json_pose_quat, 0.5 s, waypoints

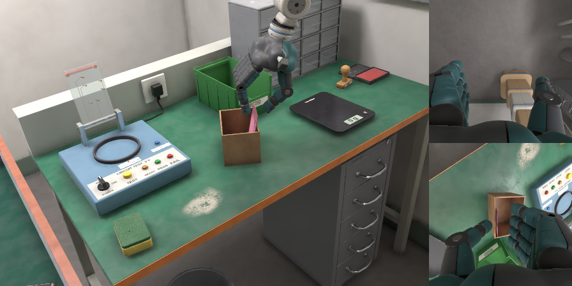R 285 -788 159, 29 -17 -94, 80 -50 34, 39, tips 0 -33 180, 43 32 184, 14 32 184, -14 32 184, -43 32 184. L 653 241 309, 0 0 -100, 0 -100 0, 156, tips 0 97 180, 43 -93 183, 14 -93 183, -14 -93 183, -43 -93 183. Camera 913 -7 678, -44 -72 -54, -82 57 -9
{"right": {"position": [0.285, -0.788, 0.159], "rotation": [0.147, 0.861, 0.478, 0.089], "gripper": 0.039, "thumb": [0.000, -0.033, 0.180], "index": [0.043, 0.032, 0.184], "middle": [0.014, 0.032, 0.184], "ring": [-0.014, 0.032, 0.184], "little": [-0.043, 0.032, 0.184]}, "left": {"position": [0.653, 0.241, 0.309], "rotation": [0.002, -1.000, 0.001, 0.001], "gripper": 0.156, "thumb": [0.000, 0.097, 0.180], "index": [0.043, -0.093, 0.183], "middle": [0.014, -0.093, 0.183], "ring": [-0.014, -0.093, 0.183], "little": [-0.043, -0.093, 0.183]}}

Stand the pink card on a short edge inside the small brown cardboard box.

{"right": {"position": [0.317, -0.728, 0.202], "rotation": [0.144, 0.860, 0.482, 0.088], "gripper": 0.063, "thumb": [0.000, -0.046, 0.180], "index": [0.043, 0.043, 0.184], "middle": [0.014, 0.043, 0.184], "ring": [-0.014, 0.043, 0.184], "little": [-0.043, 0.043, 0.184]}, "left": {"position": [0.653, 0.241, 0.310]}}
